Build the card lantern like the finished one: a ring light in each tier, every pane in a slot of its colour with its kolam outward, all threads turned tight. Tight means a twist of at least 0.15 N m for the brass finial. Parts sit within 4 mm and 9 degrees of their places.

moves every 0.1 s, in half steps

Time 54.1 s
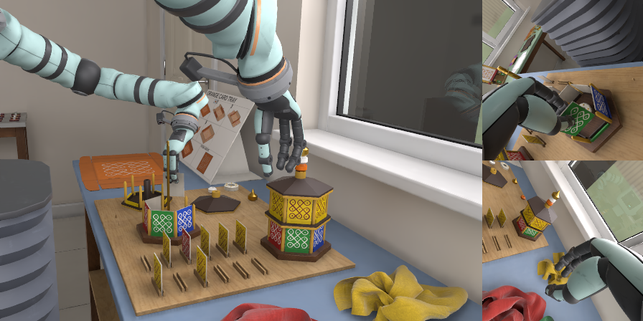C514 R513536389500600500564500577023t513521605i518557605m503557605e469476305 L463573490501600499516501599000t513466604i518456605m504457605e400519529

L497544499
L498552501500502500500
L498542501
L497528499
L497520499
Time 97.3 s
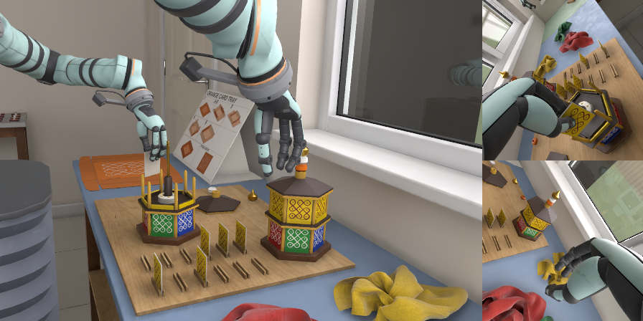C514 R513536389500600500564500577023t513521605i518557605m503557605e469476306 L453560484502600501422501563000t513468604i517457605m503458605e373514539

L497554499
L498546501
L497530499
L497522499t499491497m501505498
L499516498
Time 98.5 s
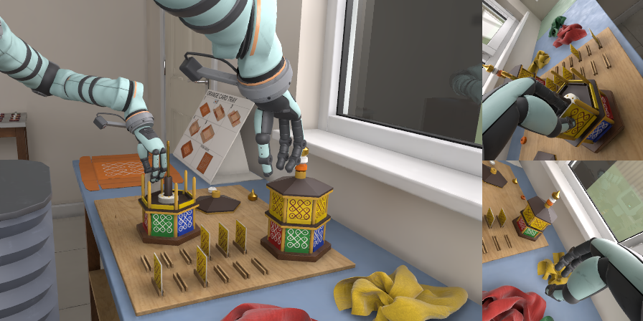C514 R513536389500600500564500577023t513521605i518557605m503557605e469476306 L453571484502600502422501563000t512468604i518457605m504458605e372521536

Lt500501500i500499500m500499500
Lt500502500i500498500m500498500
L498496501t500502500i500497500m500497500
L498490501t500506500i500493500m500493500
L499474498t500509500i500489500m500488500
L498458497500498500500t500507500m500489500
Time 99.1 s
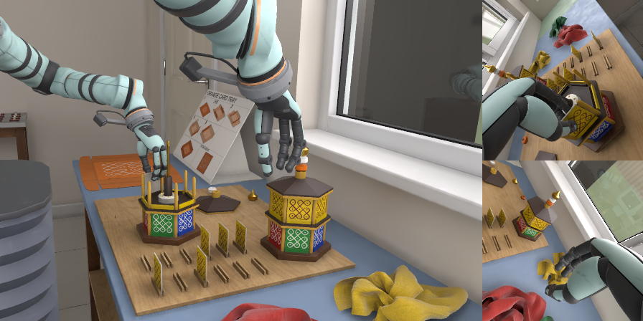C514 R513536389500600500564500577023t513521605i518557605m503557605e469476306 L452570484502600502422501563009t512473604i518451605m504452605e372520537

L491448487500492500500i500494501
L484446472500484500500
L482450454498478501500m500497500
L488458441498470501500
L516468432498452501500m500499500e575538472
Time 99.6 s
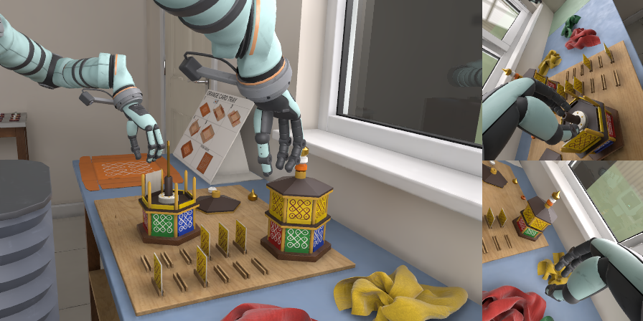C514 R513536389500600500564500577023t513521605i518557605m503557605e469476306 L449556475502600502413501548024t512479604i518443606m504442605e376517538

L547478433498434501500e613552450
L572486438498424501500m500501500e634544431
L583494444498422501500e637532417
L589512446497428499500
L590532451499436498500
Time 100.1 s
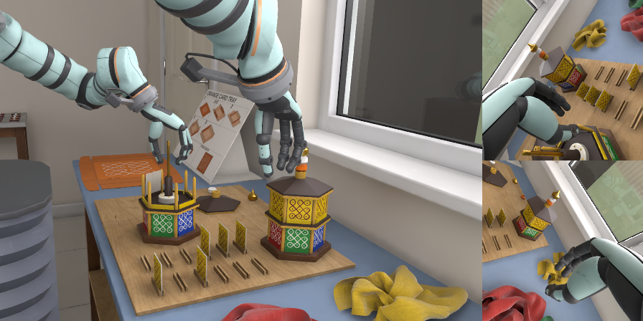C514 R514537389500600500564500577023t513521605i518557605m503557605e469476306 L469554458499600500401499484023t512479604i518443606m504443605e409528518

L580560462500452500500
L567584471499472498500
L546598482499486498500
L523598492499492498500e500522471
L509576499
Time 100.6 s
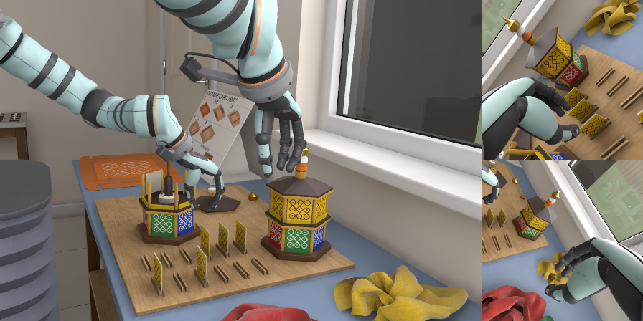C514 R513536389500600500564500577023t513521605i518557605m503557605e469476306 L485576451500600500409500458023t512479604i518443606m504443605e418535501

L501552502
L498526501
L497508502
L497500502
hold
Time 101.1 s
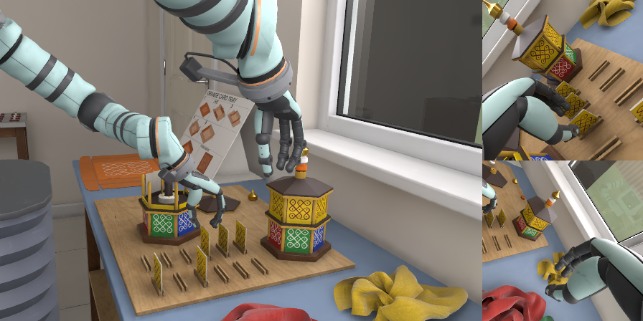C514 R513536389500600500564500577023t513521605i518557605m503557605e469476306 L486584451500600500409500458023t512479604i518443606m504443605e417537500

L498500501t500498500i500504499m500502500
L497510502t500496500i500506499m500505500
L496522501i500505500
L496524501t500497500i500504500m500505500
L497522502t500497500i500504500m500505500
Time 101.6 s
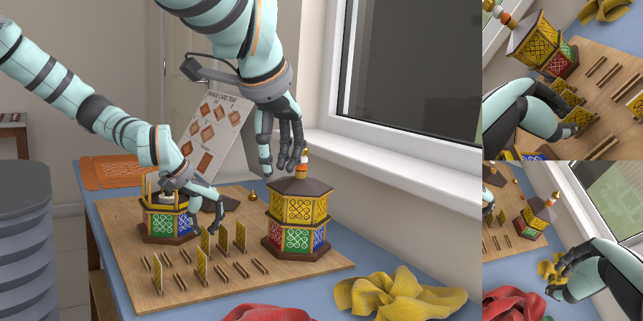C514 R513536389500600500564500577023t513521605i518557605m503557605e469476306 L485588451500600500409500458014t513475604i518449605m504448605e416538499

L497512502t500497500i500505500m500505500
Lt500497500i500504500m500505500
Lt500496500i500504500m500505500
Li500505500m500505500
Lt500496500m500504500
